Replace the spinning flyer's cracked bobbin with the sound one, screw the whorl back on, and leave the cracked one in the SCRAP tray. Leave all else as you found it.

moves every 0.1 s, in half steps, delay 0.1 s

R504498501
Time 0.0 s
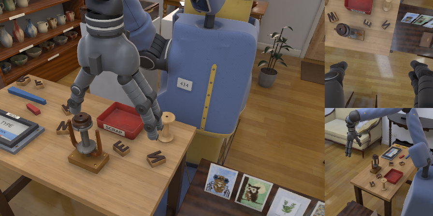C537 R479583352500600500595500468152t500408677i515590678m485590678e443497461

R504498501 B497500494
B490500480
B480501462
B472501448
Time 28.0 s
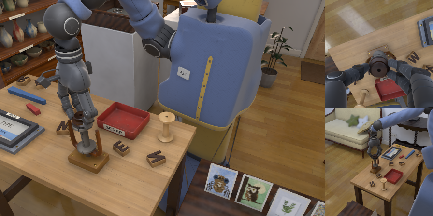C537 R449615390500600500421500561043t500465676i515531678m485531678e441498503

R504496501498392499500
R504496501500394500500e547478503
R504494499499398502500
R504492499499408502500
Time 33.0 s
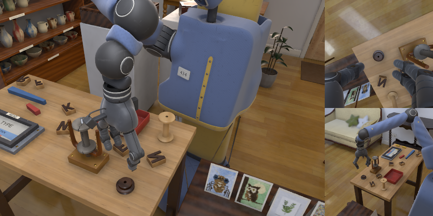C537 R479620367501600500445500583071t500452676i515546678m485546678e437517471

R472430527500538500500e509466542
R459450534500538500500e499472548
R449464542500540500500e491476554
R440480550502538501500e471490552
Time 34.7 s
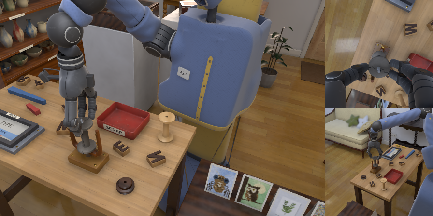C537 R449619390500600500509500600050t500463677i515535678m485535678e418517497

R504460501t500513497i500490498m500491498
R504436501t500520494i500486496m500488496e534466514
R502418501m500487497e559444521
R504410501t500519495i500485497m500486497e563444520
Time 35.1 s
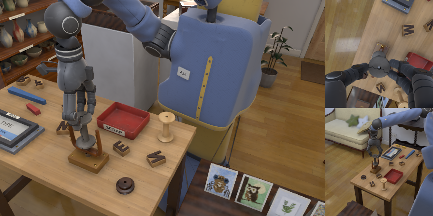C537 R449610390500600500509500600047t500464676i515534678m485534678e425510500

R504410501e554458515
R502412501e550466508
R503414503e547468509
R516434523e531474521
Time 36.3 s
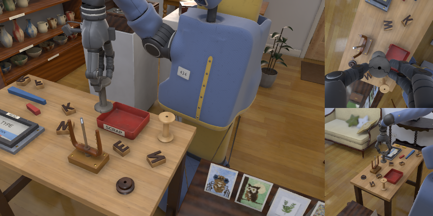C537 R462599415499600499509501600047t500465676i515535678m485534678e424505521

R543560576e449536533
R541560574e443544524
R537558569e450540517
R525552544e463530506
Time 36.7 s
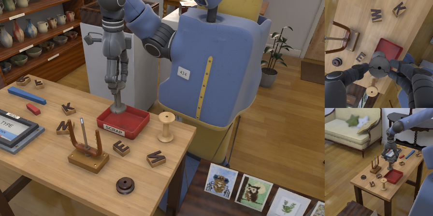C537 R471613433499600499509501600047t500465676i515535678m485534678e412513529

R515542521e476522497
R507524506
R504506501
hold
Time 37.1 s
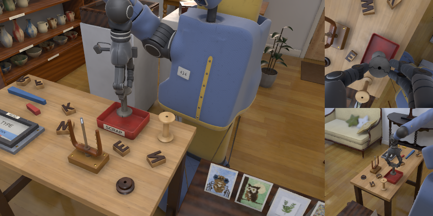C537 R473621437500600500509500600047t500465676i515535678m485534678e410516528

hold
R502514501
R502532501
R502548501
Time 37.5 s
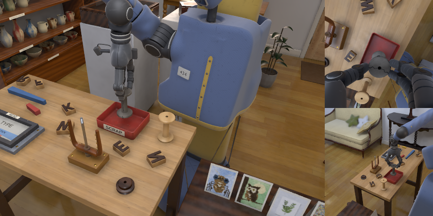C537 R473624437500600500509500600047t500465676i515535678m485534678e408517526

R502552499e481522480
R504542501e485516485
R504524501t500513497i500488497m500489497
R504508501t500505499i500496499m500496499
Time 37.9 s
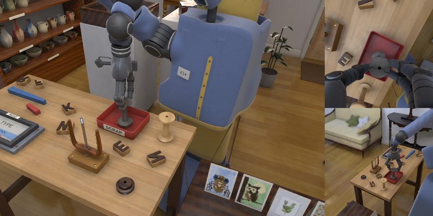C537 R473633437500600500509500600047t500464676i515535678m485534678e406520522

Rt500499500i500501500m500501500
Rt500498500i500503500m500503500
Rt500497500i500504500m500504500
Rt500497500i500504500m500504500
Rt500497500m500503500
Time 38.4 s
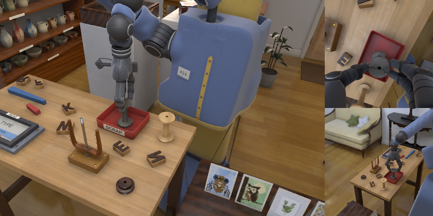C537 R473634437500600500509500600054t500461676i515538678m485537678e406520522

Ri500502500m500503500
hold
Rm500501500
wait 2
R502480501t500492500i500508500m500507500
R507460498
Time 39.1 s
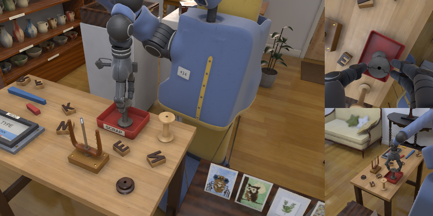C537 R473634437500600500509500600059t500459676i515540678m485540678e406520523

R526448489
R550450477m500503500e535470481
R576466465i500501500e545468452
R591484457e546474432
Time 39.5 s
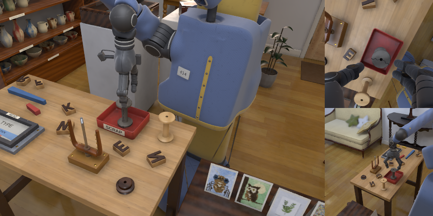C537 R480624434500600500509500600073t500451676i515547678m485547678e414514519

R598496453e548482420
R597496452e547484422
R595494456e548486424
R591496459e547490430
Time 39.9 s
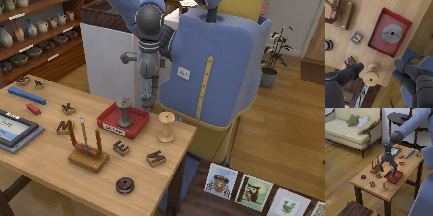C537 R500623424499600500509500600073t500451676i515547678m485547678e426509501

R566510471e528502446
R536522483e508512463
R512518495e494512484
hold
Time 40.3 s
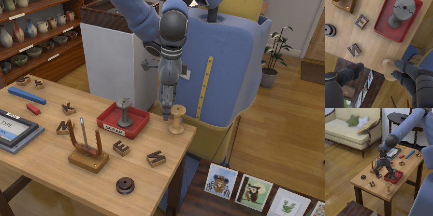C537 R511626419499600500509500600073t500451676i515547678m485547678e431509492

hold
hold
R515498513
R526498526
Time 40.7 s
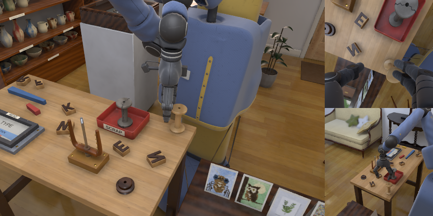C537 R511626419500600500509500600073t500451676i515547678m485547678e431509493

R542500543
R551500554e505494504
R547500548e505494504
R534500534e501496502
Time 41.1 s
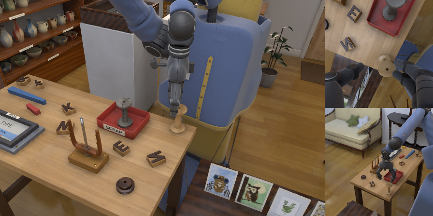C537 R520626428500600500509500600074t500451676i515548678m485547678e433507493

R518500518
hold
R504498501
hold
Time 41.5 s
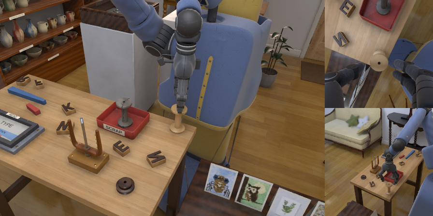C537 R522626432500600500509500600074t500451676i515547678m485547678e433507493

R502502501t500504500i500496500m500496500
R500516500t500505500i500495500m500495500
R501532498t500505500i500495500m500495500
R502538499t500505500i500495500m500495500
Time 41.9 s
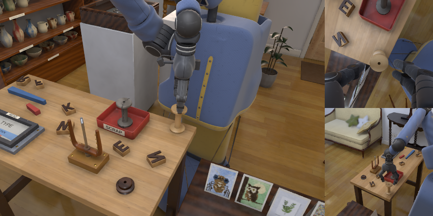C537 R522628432500600500509500600069t500454676i515545678m485545678e433508492

R502532501t500505500i500495500m500495500
R501516502t500505500i500495500m500495500
Rt500505500i500495500m500495500
Rt500505500i500495500m500495500
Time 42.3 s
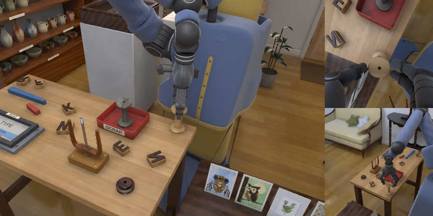C537 R522635432500600500509500600057t500459676i515540678m485539678e432511488

Rt500505500i500495500m500495500
Rt500499500i500495500m500499500
Rt500507499i500494499m500495499
R504494501t500515496i500489497m500489497
R504478501t500523494i500485496m500484496e499492518
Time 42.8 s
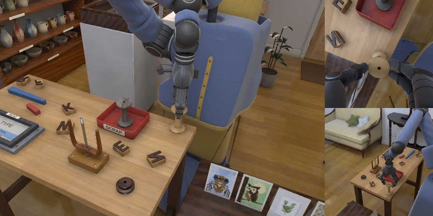C537 R522634432500600500509500600050t500462677i515535679m485535678e432511488

R501456498e499484533
R490426493t500522494i500484496m500484496e496478551
R473408486i500483496e495476563
R451410474e490480564
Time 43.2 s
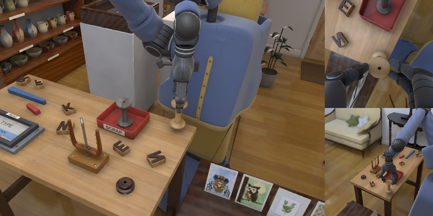C537 R520623431500600500509500600048t500464676i515535678m485535678e432506498

R432426460e489488553
R420438452e492490543
R414446451e496492536
R414448451e501490532
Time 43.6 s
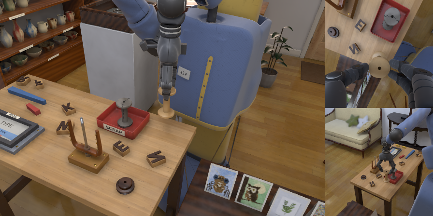C537 R505608422501600500509500600048t500464676i515535678m485535678e430504507

R414448451e508488525
R414448453e514486518
R412448450e517484513
R412448450e521484506
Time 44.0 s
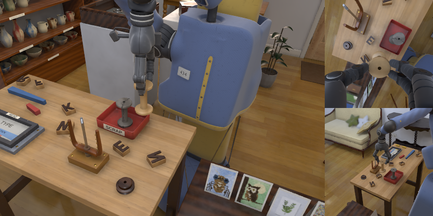C537 R487598412501600500509500600048t500464676i515535678m485535678e432502512

R412446450e527484499
R414448451e531484492
R416450451e535484485
R425462458e528488481
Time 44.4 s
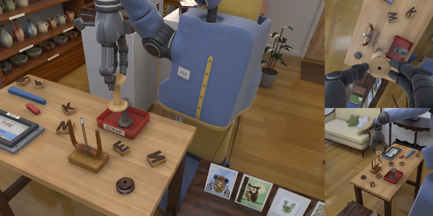C537 R468587401501600500509500600048t500464676i515535678m485535678e438498511

R441478467e521494479
R466498480e504502485
R490510493e494506490
R502516499499500502500e489508495
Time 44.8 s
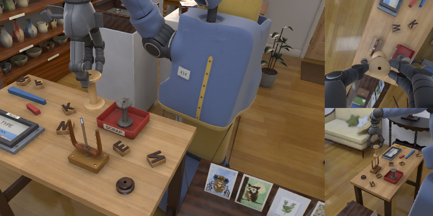C537 R457584395501600500509500600048t500464676i515535678m485535678e440498508

R506514502
hold
R504500499
hold
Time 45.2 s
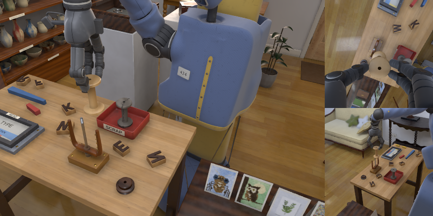C537 R457586395500600500509500600048t500464676i515535678m485535678e438499508

hold
R488500492
R472502482
R463504475
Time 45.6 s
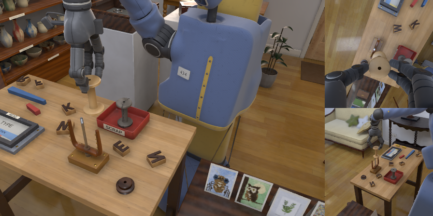C537 R455587394500600500509500600048t500464676i515535678m485535678e438499506

R465506478
R479506486
R495506496
R502506501
